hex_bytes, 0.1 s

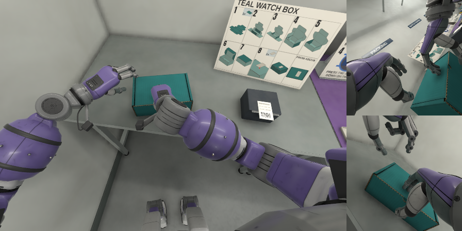R -53 453 309, -6 97 25, -23 -25 94, 55, tips 14 12 124, 21 82 125, 4 82 125, -12 83 121. L -159 378 354, 37 67 65, -65 68 -34, 56, tips 15 -11 125, 24 -82 125, 6 -82 125, -10 -40 66. Base. Head -6 60. Camera 1388, 0 87 50, 100 0 0

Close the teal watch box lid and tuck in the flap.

8017F68138008008007018008008008008008008008008008008008008008008008008008006A8800800800800800800800800800800800800800800800800800
